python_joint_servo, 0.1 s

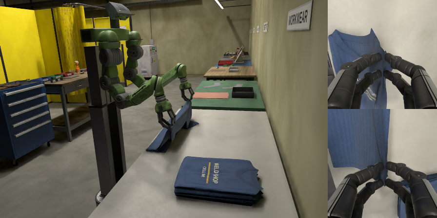R joints 24 -14 52 84 132 140 105, 481 -344 964, 25 1 -97, 97 0 25, 1, tips 18 -3 147, 18 14 147, -18 12 147, -18 -5 146. L joints 10 -18 52 90 128 141 -64, 484 260 964, 25 0 -97, 97 0 25, 2, tips 18 10 147, 18 -8 146, -18 -7 146, -18 10 147. Torso joints 763. Base. Camera 849 -1619 1448, -28 92 -28, 96 28 -5
right.servo_j([0.413, -0.250, 0.915, 1.470, 2.305, 2.450, 1.829])
right.gripper.move(0.001)
right.move_thumb(0.018, -0.003, 0.147)
right.move_index(0.018, 0.014, 0.147)
right.move_middle(-0.018, 0.012, 0.147)
right.move_ring(-0.018, -0.005, 0.146)
left.servo_j([0.180, -0.316, 0.908, 1.565, 2.231, 2.461, -1.119])
left.gripper.move(0.002)
left.move_thumb(0.018, 0.010, 0.147)
left.move_index(0.018, -0.008, 0.146)
left.move_middle(-0.018, -0.007, 0.146)
left.move_ring(-0.018, 0.010, 0.147)
torso.move(0.763)
base.move(0.000, 0.000, 0.000)

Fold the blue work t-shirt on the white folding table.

right.servo_j([0.407, -0.234, 0.908, 1.451, 2.302, 2.448, 1.834])
right.gripper.move(0.000)
right.move_thumb(0.018, 0.022, 0.130)
right.move_index(0.018, -0.024, 0.125)
right.move_middle(-0.018, -0.026, 0.124)
right.move_ring(-0.018, 0.028, 0.124)
left.servo_j([0.177, -0.304, 0.904, 1.547, 2.229, 2.462, -1.118])
left.gripper.move(0.000)
left.move_thumb(0.018, -0.016, 0.132)
left.move_index(0.018, 0.027, 0.124)
left.move_middle(-0.018, 0.027, 0.123)
left.move_ring(-0.018, -0.026, 0.124)
